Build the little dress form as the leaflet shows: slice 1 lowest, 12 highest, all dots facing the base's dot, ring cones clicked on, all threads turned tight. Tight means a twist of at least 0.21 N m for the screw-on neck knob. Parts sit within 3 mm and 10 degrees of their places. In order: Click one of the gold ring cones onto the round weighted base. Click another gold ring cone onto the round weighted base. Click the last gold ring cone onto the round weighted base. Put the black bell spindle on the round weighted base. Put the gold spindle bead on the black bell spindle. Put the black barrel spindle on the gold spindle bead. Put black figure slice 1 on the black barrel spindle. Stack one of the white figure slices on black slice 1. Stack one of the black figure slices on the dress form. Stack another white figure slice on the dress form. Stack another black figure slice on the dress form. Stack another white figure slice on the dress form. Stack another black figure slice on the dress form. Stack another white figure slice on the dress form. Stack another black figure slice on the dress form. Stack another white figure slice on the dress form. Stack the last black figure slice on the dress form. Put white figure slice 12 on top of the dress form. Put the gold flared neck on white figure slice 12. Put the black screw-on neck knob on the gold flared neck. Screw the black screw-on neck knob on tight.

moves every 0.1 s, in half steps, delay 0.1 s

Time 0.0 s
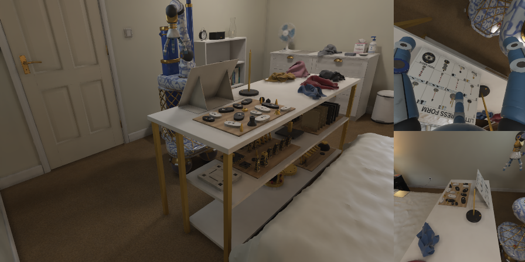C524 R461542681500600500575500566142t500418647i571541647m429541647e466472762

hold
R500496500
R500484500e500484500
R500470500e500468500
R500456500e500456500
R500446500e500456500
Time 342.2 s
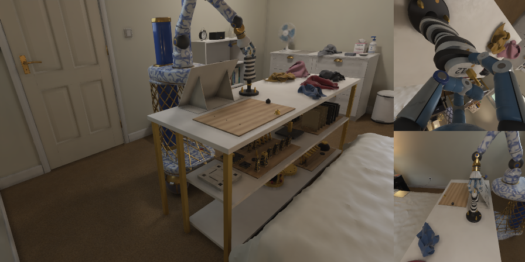C524 R584554683538585536563448557039t500528602i524511648m475512648e498449668

hold
Ri504502500m496503500
Ri508504500m492505500
Ri507504499
Ri508505499m493504499
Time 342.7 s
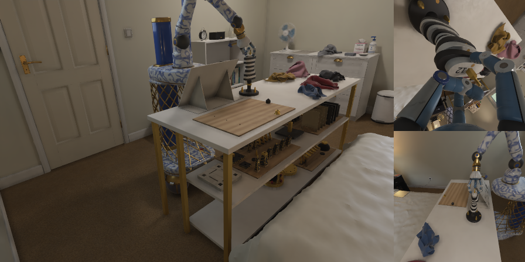C524 R584554682538585536563448557046t500528602i528514648m471515648e498449668

Ri502503499m499502499
Rm501501499
Ri498501500
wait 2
R490486487
R483472470500502500500
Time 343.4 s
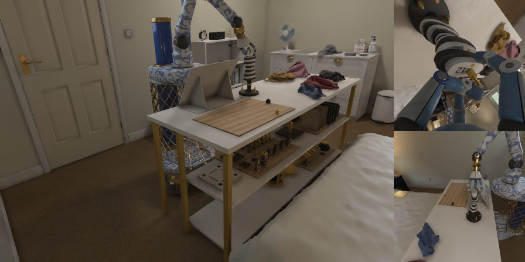C524 R584554683538585536563448557051t500528602i531518647m468518647e498449668

R482468439500508500500
R491474407502516499500
R507492382502528499500
R519512371502538496500
R528528370502548496500
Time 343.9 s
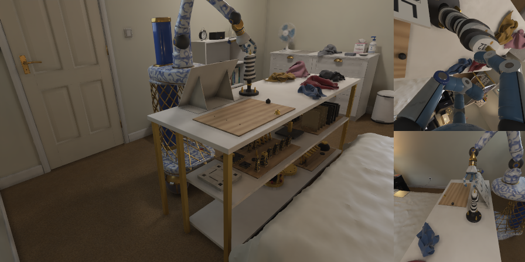C524 R582548664543585532569447549051t500528602i531518647m468518647e493448667

R529540371502554496500
R528550377499558496500
R528558380499562496500
R526564384498564494500
R525568387498566494500
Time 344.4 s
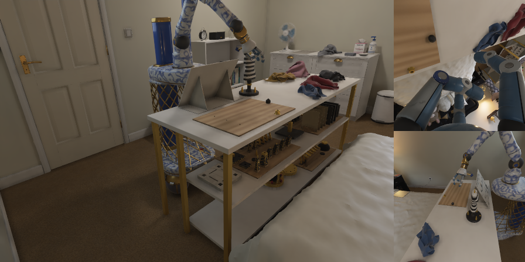C524 R590559631555583510582444512051t500528602i531518647m468518647e499455654

R526572391498564494500
R527576393496562495500
R527580393494560495500
R527582393494556495500
R527586395496552495500
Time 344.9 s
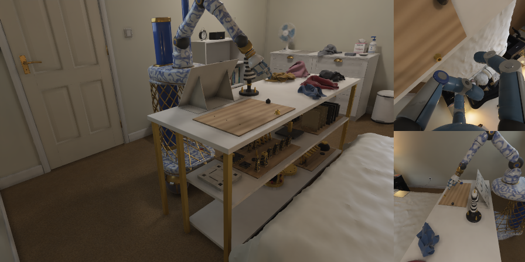C524 R597578601555580477574441469051t500528602i531518647m468518647e512469644

R526590401496546495500
R524592412495538496500
R519590428496532498500
R512578456496520498500
R507558480
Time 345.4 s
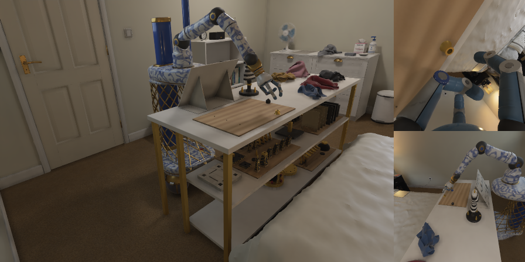C524 R602601576545578457557438446051t500528602i531518647m468518647e532493642

R501530492497504500500
R502512499
hold
hold
R500514500
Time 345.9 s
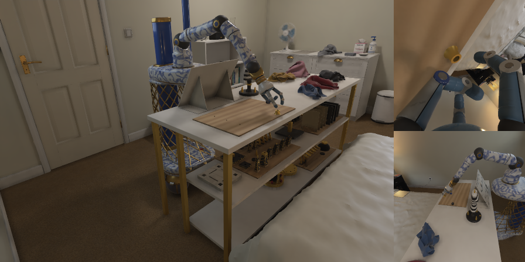C524 R603609574543578454554437445051t500528602i531518647m468518647e534501640

R501530502
R500538500
R500534500e489530476
R500522500e488520481
Re495506494
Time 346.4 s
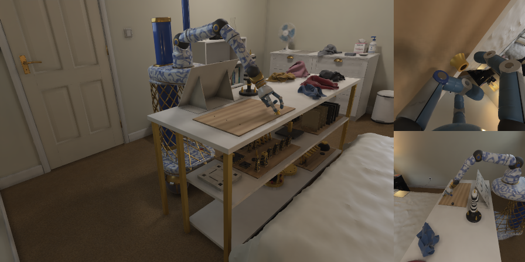C524 R603616574543578454554437445051t500528602i531518647m468518647e533507637

hold
R500500500
Ri492495500m509496499
Ri494497502m506497502
Ri494497502m506497502
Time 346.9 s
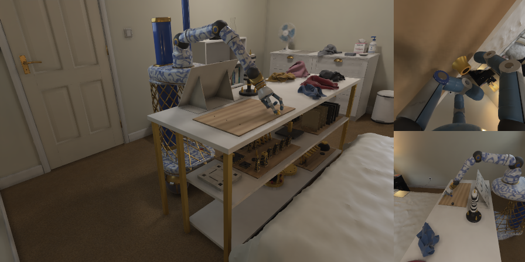C524 R603617574543578454554437445049t500528602i530517647m470517647e533508636

Ri493496501m506496501
Ri491495499m509495499
Ri491494498m509495498
Ri492495498m508495498
Ri493496498m507496498
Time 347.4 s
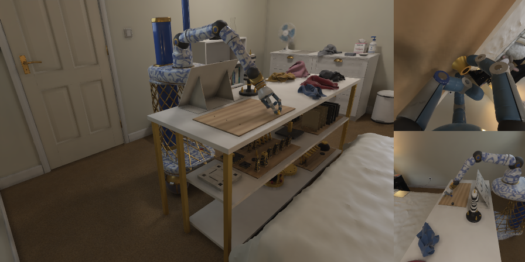C524 R603617574543578454554437445032t500528602i518511648m481511648e533508636

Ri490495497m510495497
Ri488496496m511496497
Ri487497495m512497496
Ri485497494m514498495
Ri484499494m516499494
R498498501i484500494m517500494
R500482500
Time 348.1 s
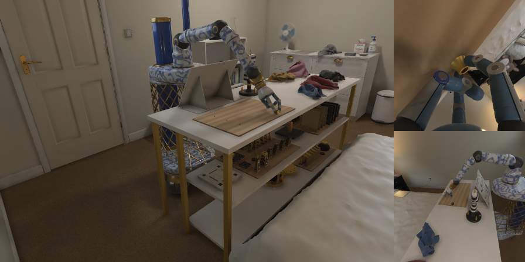C524 R603617574543578454554437445028t500528602i516508648m483509648e533508636

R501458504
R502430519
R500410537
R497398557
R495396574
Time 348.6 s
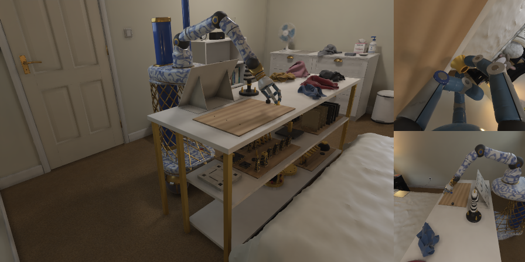C524 R603601579543577454554436445029t500528602i516508648m483510649e533496642

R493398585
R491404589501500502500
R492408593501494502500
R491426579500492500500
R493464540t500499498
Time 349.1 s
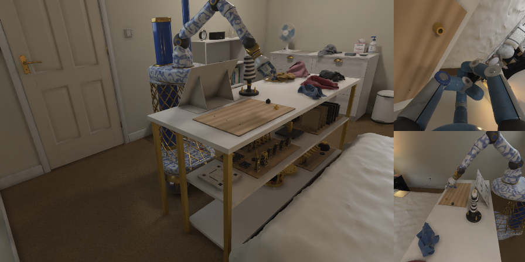C524 R602575601545577455555436446018t500528602i506509644m494510645e531471664

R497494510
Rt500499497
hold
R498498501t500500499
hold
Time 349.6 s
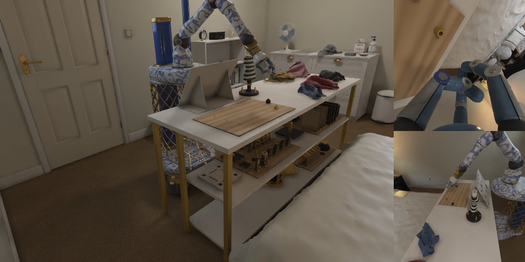C524 R601573604545577455556436447017t500527599i506509644m494509645e529467669

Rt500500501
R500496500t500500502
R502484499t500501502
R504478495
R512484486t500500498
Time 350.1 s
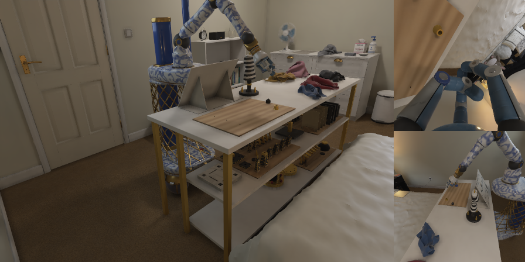C524 R602571603546577455556436447017t500528601i506509644m494509645e530467671

R518506474
R525542469500504500500
R520578470
R513608480500504500500
R505618486500504500500t500500501
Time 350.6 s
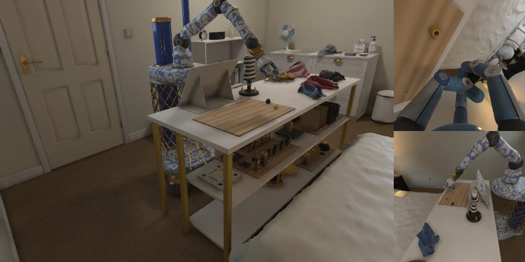C524 R606581597544577454555437446017t500528599i506509644m494510645e536475669

R504614485
R505600484t500500502
R505576486t500500502
R504550492
R502524496t500500498
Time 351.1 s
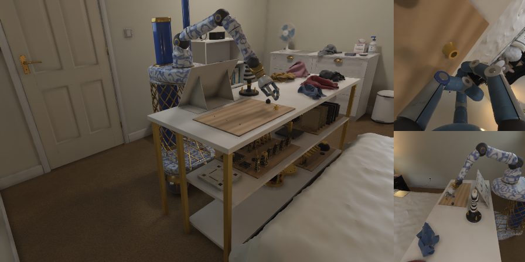C524 R607607594543578454555437445017t500528601i506509644m494509645e536493648

hold
hold
hold
R501498502500502500500i509500501m491499501
Rt500500501i508500500m492499500
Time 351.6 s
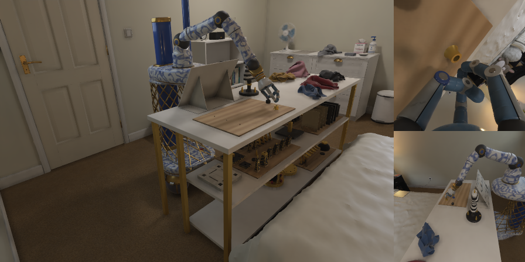C524 R607609593543578454555437445017t500528599i506508644m494509645e536495646

Ri508501500m492500500
Rt500500502i508503501m492503501
Ri509504502m491504501
Ri509505502m491505501
Rt500500498i509505501m491505501
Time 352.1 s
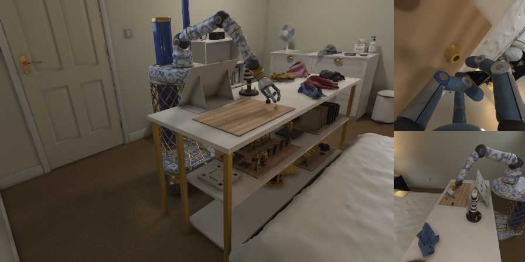C524 R607609594543578454554437445032t500528601i519511646m481511646e537495647

hold
hold
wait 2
Rt500500501
R500502500
R500516500t500500502
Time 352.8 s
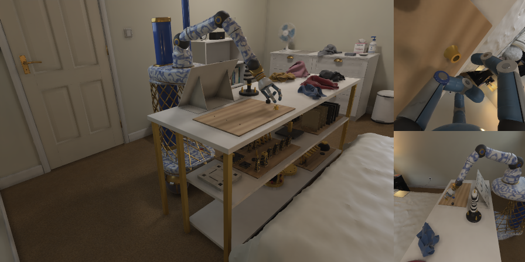C524 R607609594543578454554437445043t500528599i526515646m474515646e537495647

R500530500t500500502
R500538500t500501502
R500536500
R500522500t500500501
hold
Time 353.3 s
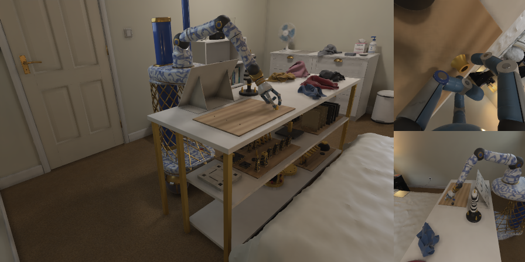C524 R607616594543578454554437445044t500529602i526515646m474515646e537501644

hold
hold
Ri494496501m507496500
Ri494497502m506497502
Ri494497501m506497501
Ri493496500m507496500
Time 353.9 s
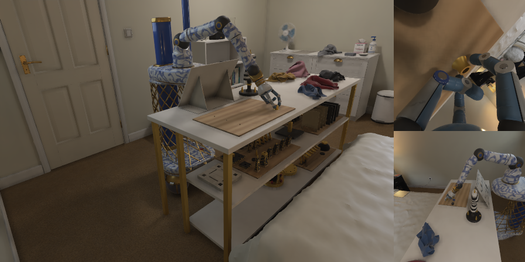C524 R607617594543578454554437445038t500528602i523513647m478513647e537502644

Ri492495499m508495499
hold
Ri491495498m508495498
Ri489495496m511495496
Ri487495495m512495495
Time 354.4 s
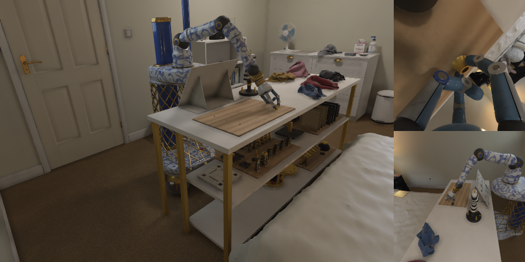C524 R607616594543577454554437445030t500528602i518509648m482509648e537502644

Ri486495494m514496494
Ri485497494m515497494
Rm516498494
R498500501
R500492500
R500482500
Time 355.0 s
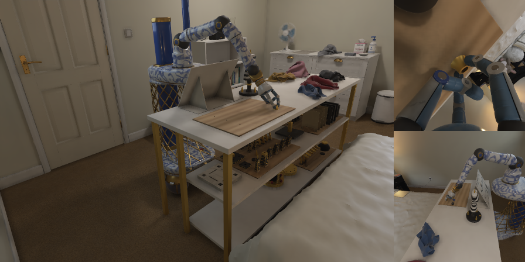C524 R607616594543577454554437445028t500528602i517508648m483508648e537502644

R500476500
R500476500
R500486500
hold
R500498500
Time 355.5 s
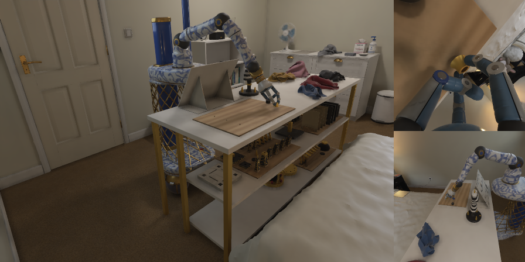C524 R607612594543578454554437445028t500528602i517508648m483508648e537498646

hold
R500496500
R498478501
R498454507
R498426524e488436531
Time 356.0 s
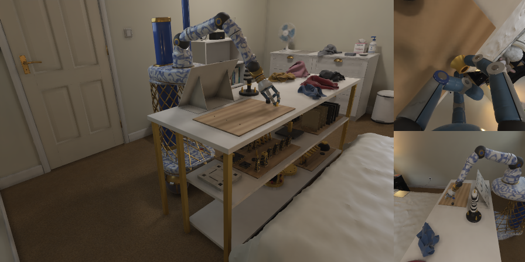C524 R607610594543577454554437445028t500528602i517508648m483508648e537496646

R497406542500498500500e485418551
R497394562500492500500
R497390577500484500500
R495392584501472502500
R493396588501462502500
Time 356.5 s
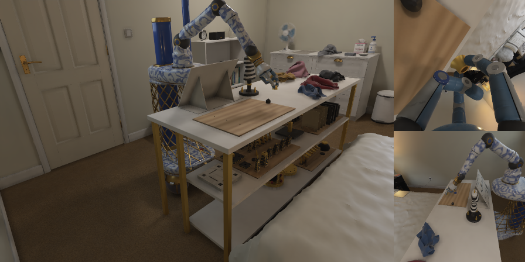C524 R607586606546577456557436448028t500528602i517508648m483508648e531476659

R491400592501450502500
R488402594501444502500
R483408595501436502500
R479414596502432499500
R474420596502430499500
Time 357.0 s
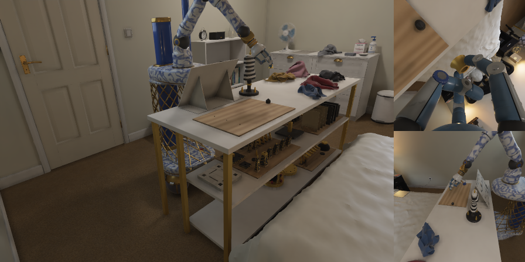C524 R605561630560578480574437477028t500528602i517508648m483508648e512456665

R471426599503428500500e436468515
R468434604501426502500
R466436608503428500500
R461442611503432500500
R460450614503438500500
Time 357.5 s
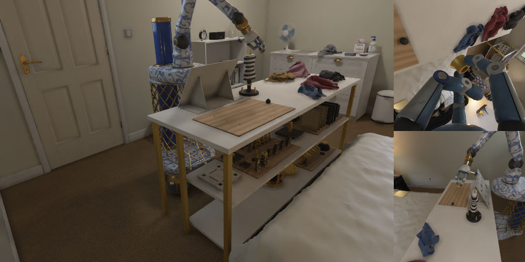C524 R597542657560577519574437524028t500528602i517508648m483508648e496448669

R461466609501448502500
R465484593501458502500
R475508563503474500500
R487524532503486500500
R494520512
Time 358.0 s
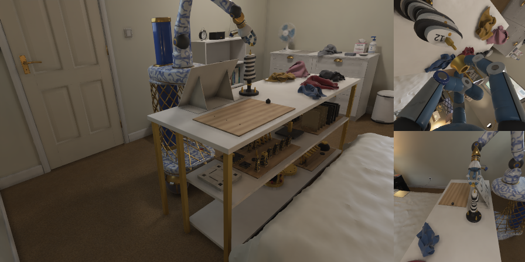C524 R587535683548577541559437550028t500528602i517508648m483508648e490445676

hold
hold
hold
hold
R500504500
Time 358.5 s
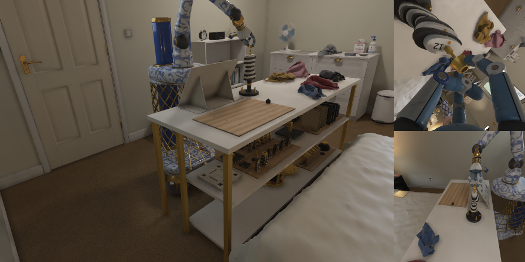C524 R587538684547577543558437551028t500528602i517508648m483508648e491445675

R500510500
R500512500
R500512500
R500510500
R500510500
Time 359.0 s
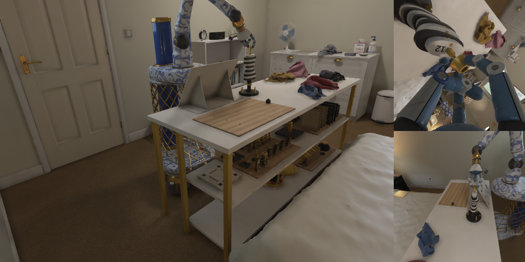C524 R587540684546577543558437551028t500528602i517508648m483508648e492446674

R500512500
R500512500
R500510500
R499510498
R499512498
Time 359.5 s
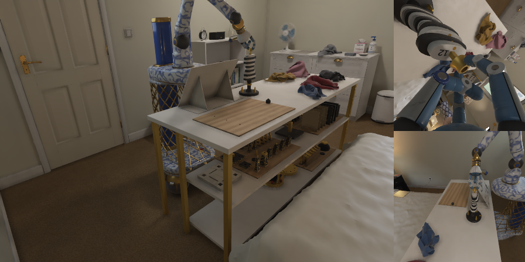C524 R587543684546577543558437551028t500528602i517508648m483508648e494447672

R500512500
R500512500
R500512500
R500512500
R500510500
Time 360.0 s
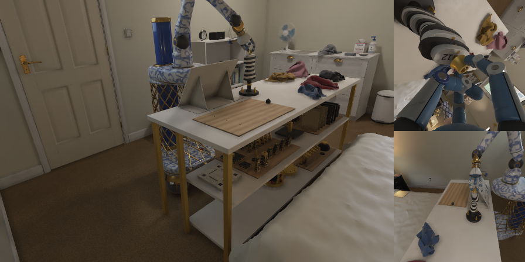C524 R587547684546577543558437551028t500528602i517508648m483508648e495447670

R498510501
R500510500
R500506500
hold
hold
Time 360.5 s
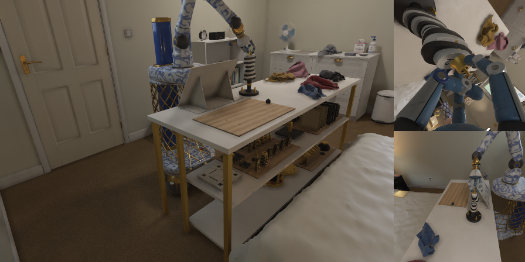C524 R587549684546577543558437551028t500528602i517508648m483508648e496448669

hold
Ri507504500m493504500
Ri506503499m494503499
Ri506503499m494503499
Ri506504499m493504499
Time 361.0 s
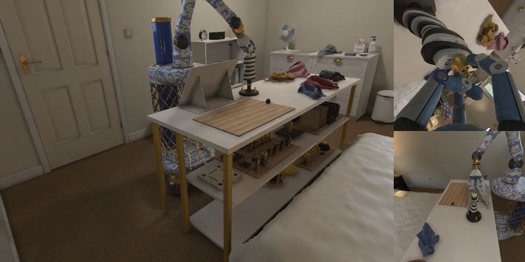C524 R586549684546577543558437551034t500528602i521510648m479510647e496448669

Ri503503500m496504500
Rm498503500
hold
hold
Ri499501499
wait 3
R490488490t500489519i495497500m506497500
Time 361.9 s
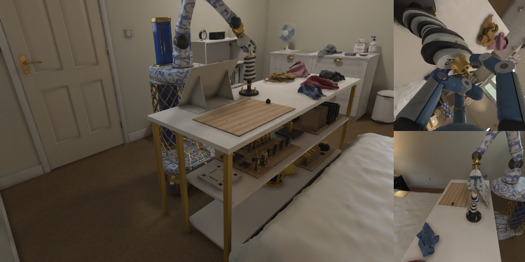C524 R586549684546577543558437551040t500528602i524514646m475514647e496448669

R479476478t500453542i499500500m501500500
R474476462498498501500t500444540i504502500m497502500
R481490447496496505500t500454524
R499522428491490512500t500478506
R517550412486484515500t500493501m498501500
